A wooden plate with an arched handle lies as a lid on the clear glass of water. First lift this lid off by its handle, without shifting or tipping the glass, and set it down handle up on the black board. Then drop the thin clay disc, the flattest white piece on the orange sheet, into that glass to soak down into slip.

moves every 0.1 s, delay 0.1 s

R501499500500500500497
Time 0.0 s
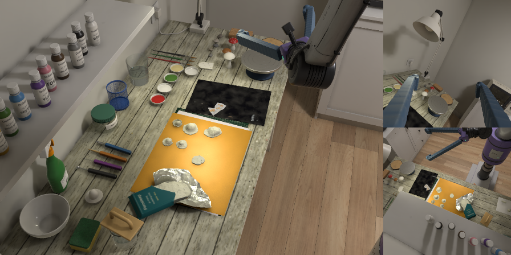C545 R572674540498530596594467513190e599540416

R495500497500499500500
R486502492499497501489
R473506485498495501500
R463510480497494502480
R454513475496492502500
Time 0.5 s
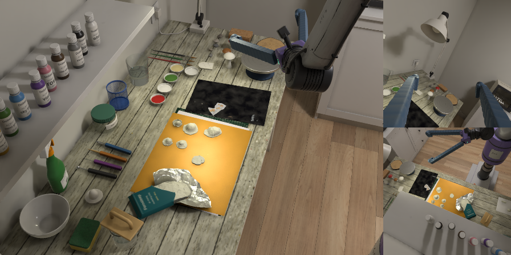C545 R563676535492531595593469518183e597540415

R451514472496491502490
R451514469496491502500
R451515468495490502491
R452516467495490502500
R454515466495490503491
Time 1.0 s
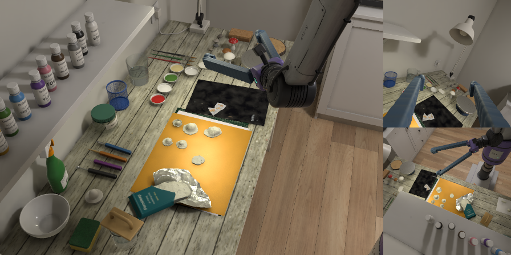C545 R536685519478537590590473533153e588542408

R453516464495490503500
R455516463494490502491
R457516462494490501500
R458516461494491501490
R458517460494491502500
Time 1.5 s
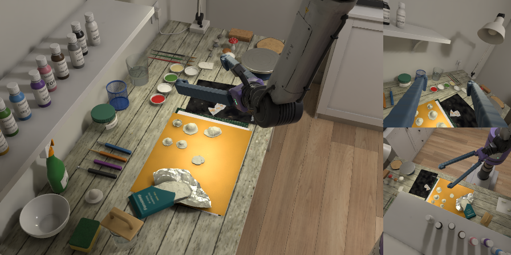C545 R512695499463544582585479549129e580544401

R460518458494490501496
R462517457495490501500
R463517456495491501496
R464518455494491501500
R466518454494491501495
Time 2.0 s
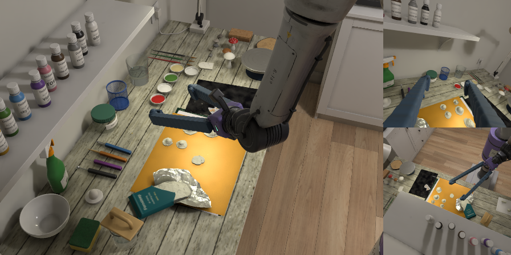C545 R490705476451549572577485562117e571548392

R468517453494491500500
R468518451494491500496
R471518451494491500500
R473518450494491500496
R473518449494491499500
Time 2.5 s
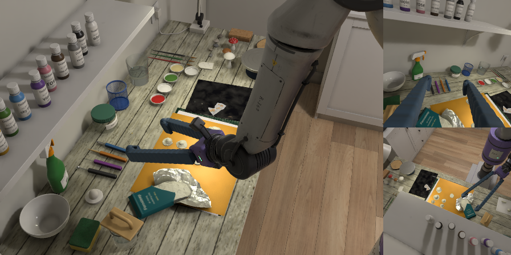C545 R473716449442555560567491573104e563552382

R475518448494492499496
R477519448495492499500
R478519447495491500497
R480517448494492500500
R484516451495492499500
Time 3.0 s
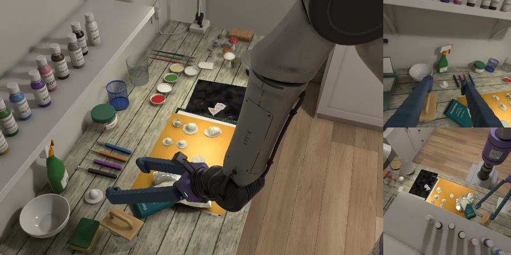C545 R460727421436561547557496582097e556557371

R488513460496493499500
R491509472497495499500
R495504484
R499500493498498500500
hold
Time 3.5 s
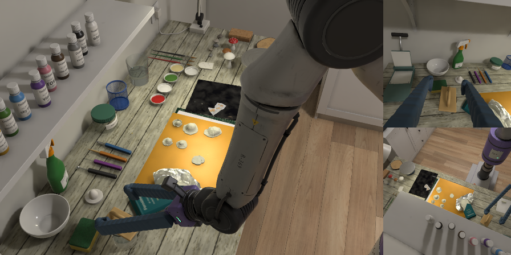C545 R454733404434564540551499586097e552561364

hold
hold
hold
hold
R501497499
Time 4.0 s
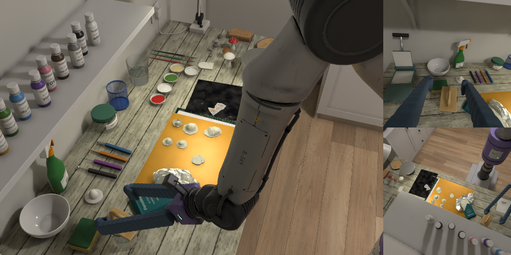C545 R454733405434564538550500587097e553560365

hold
hold
hold
R499507503500501500485
R498516506500502500465
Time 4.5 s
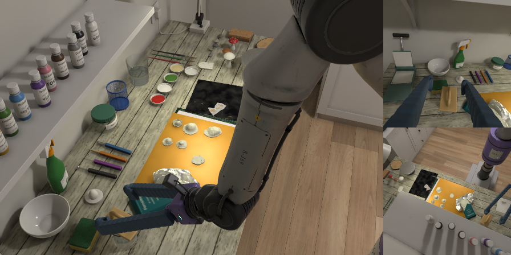C545 R454733405434564538550500587096e553560365

R496524508500502500500
R496526509500502500482
R496522508500502501500
R497517506500502501500
R500510504
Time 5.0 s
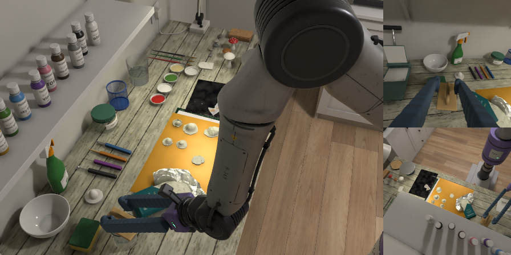C545 R452746409435564541553500584049e543570366

hold
hold
R501497499500500500460
R500498499500500500460
R501498500500500500460
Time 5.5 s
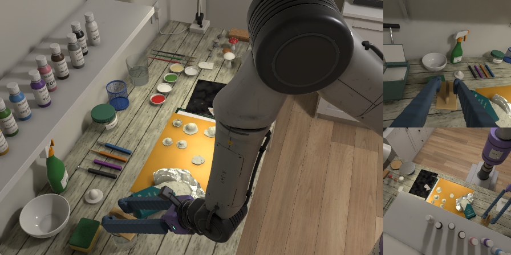C545 R452747409435564541554501584018e541573366

R501499500500500500483
hold
hold
R501497500
R501492500
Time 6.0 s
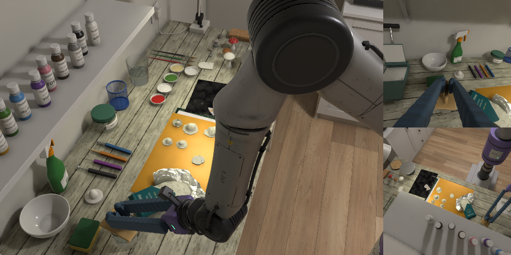C545 R452748410435564541554501584010e541573366

R500485500
R501477500
R501473500
R501476500
R501483499
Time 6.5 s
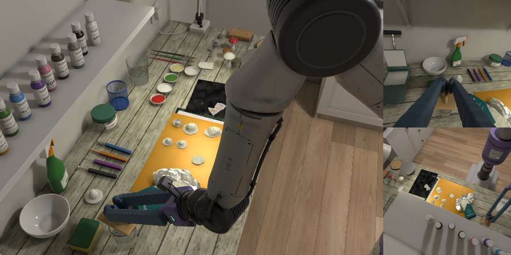C545 R452738410435564541554501584009e547566366

R500490499
hold
hold
R501499500
R502498502
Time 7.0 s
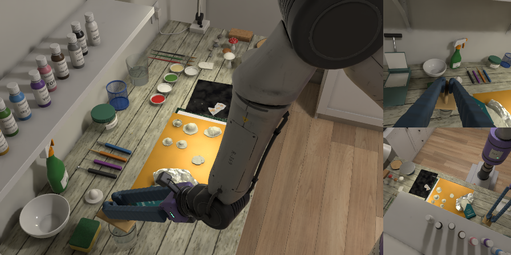C545 R452735409435564541554500584009e550563366

R506498509500501500500
R512499518500503500500
R520500530500504500500
R526500540501505500500
R530501547501507500500
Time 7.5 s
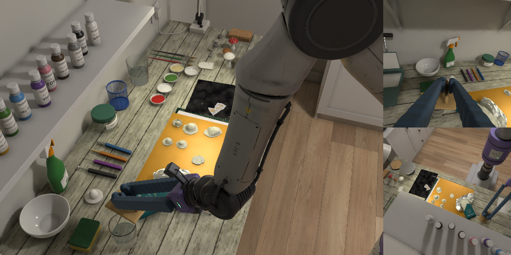C545 R458735420437564544557501582009e551562371

R532501549501507500500
R533501550501507499500
R532501550501507499500
R532501549501508500500
R533502549501508500500
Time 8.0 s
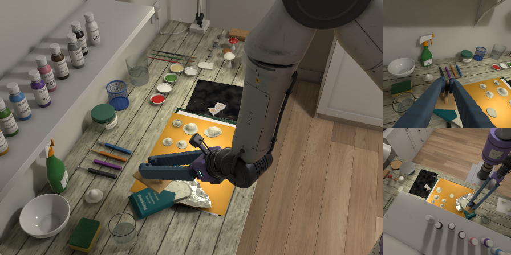C545 R475737447442564550566501575009e553562388

R534502549501508500500
R533502550501508500500
R533503549501508499500
R534503549501508499500
R535502549501509500500
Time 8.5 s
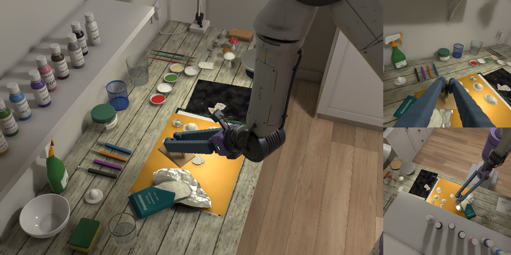C545 R493739474450564558576500565009e557563406

R535503549501509500500
R534503548501509500500
R534504549501509500500
R535504548500510499500
R535504547500510499500
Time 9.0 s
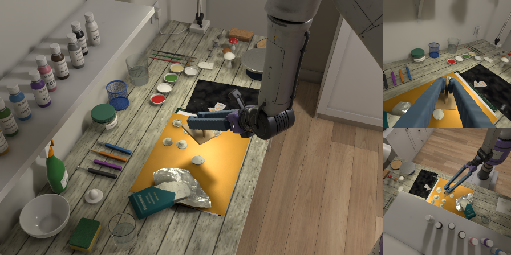C545 R512742501459564565585501553009e564566425

R536505547501510500500
R536506547501510500500
R536506547501510500500
R537506545501510499500
R537507546501510499500
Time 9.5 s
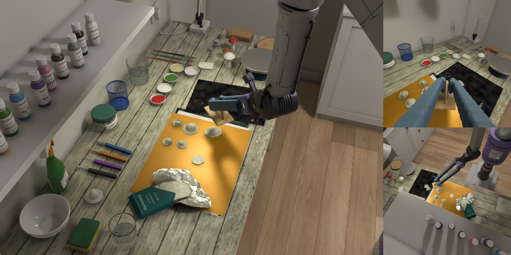C545 R531746527471565571593501537009e572570441

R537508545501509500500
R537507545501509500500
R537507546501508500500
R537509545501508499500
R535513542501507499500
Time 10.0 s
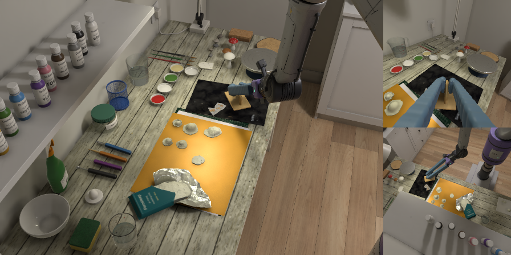C545 R551751553482565574597501523009e581576456

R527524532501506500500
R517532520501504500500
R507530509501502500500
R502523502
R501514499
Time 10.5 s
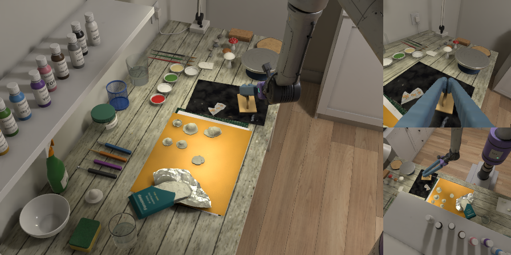C545 R561766565488564576599500515000e584589470

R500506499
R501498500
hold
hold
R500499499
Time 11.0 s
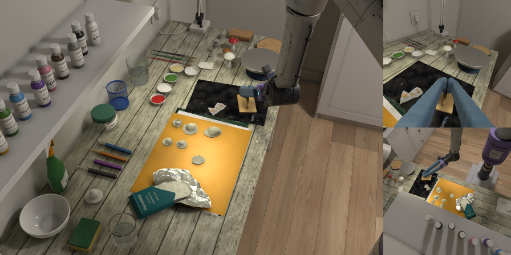C545 R561767566488564576599500515000e583592471

hold
R500496498500500500504
R501488494
R500478486501500498526
R497470475501500494500
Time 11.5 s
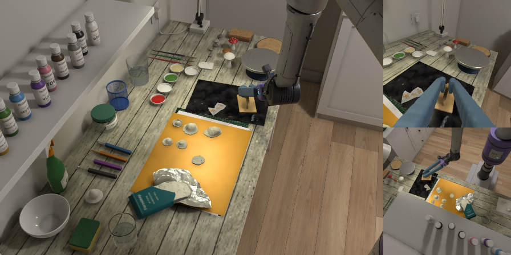C545 R561764564488564576599500515016e583590470

R491471468501502489512
R485482467500504487500
R480493468499505486500
R479497468497505487507
R476499466495506490500
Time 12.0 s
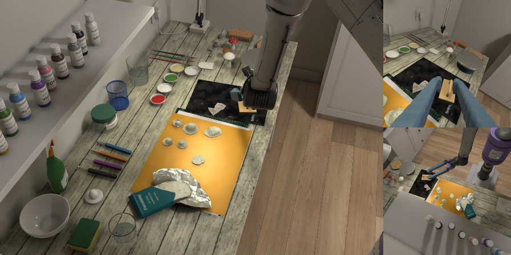C545 R554755548504565576597480512043e570580451

R476500466494507492500
R475503466492507494507
R474502466491507497500
R476501466490508500508
R476502466488508502500
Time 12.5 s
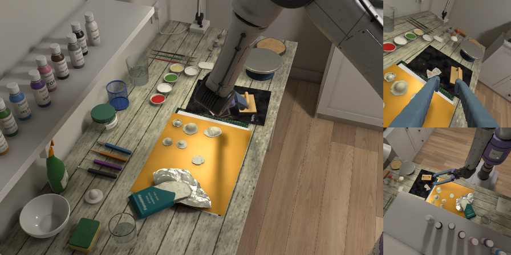C545 R540756529520572566595470503057e556580435

R475502466486508504500
R475502467484508506507
R476502467483507508500
R476502467483507510500
R476504467482507511505
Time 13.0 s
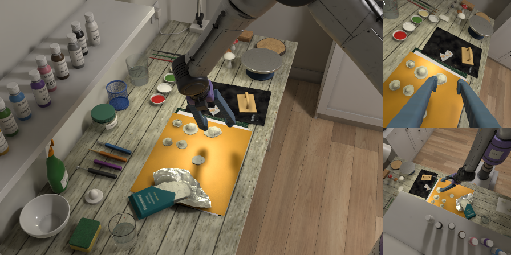C545 R526757510521588542598479496067e556577430

R477508468481507511500
R479512471481508512500
R481516473482508513500
R482521473482507513500
R485523478486505510500
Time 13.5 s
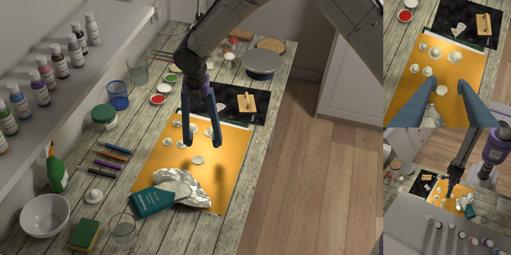C545 R513764493506599511599496486072e562576437

R491520485492502505500
R496512491496500502500
R499505496
hold
R502498500
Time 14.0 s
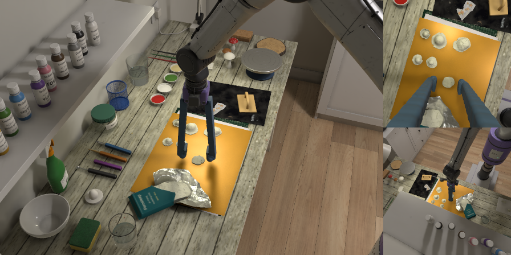C545 R509772487500600500599500484072e561582443

hold
hold
R501499500500500500490
R501500501
R502502501
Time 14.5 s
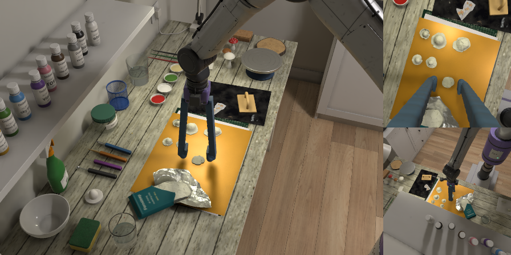C545 R509772488500600500599500484063e561582443

R502504502
R502504502
R502504502
R502503501
R502504500
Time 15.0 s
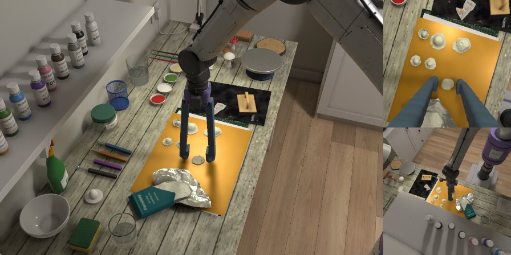C545 R510775489500600500599500484062e561584445

R501504499
R501504499
R501503500
R501504500
R500504500
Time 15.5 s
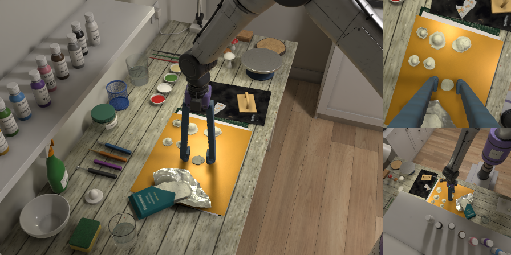C545 R510778489500600500599500484062e560586446

R500504500500500500491
R501498500
R501499499500500500497
R501499499
hold
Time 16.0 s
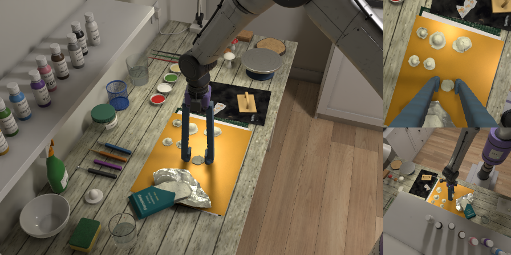C545 R510778489500600500599500484052e560586446

hold
hold
R501499500500500500490
R500499500500500500490
R500499500500500500490
R501499500500500500490
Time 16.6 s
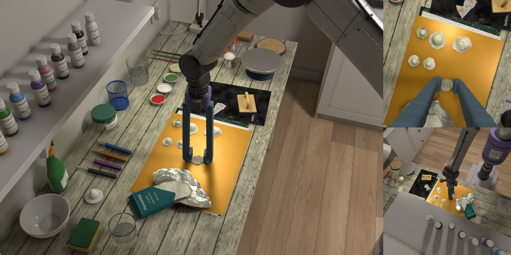C545 R510778489500600500599500484042e560586446

R501499500500500500490
R501499499500500500490
hold
R501500499500500500494
R501501500
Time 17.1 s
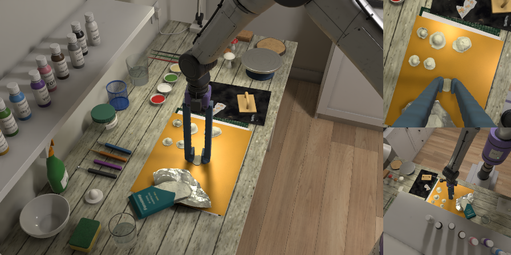C545 R510778489500600500599500484025e560586446

R501501500500500500490
R501501500500500500490
R501502499500500500492
R501503499500500500492
R501504499500500500494
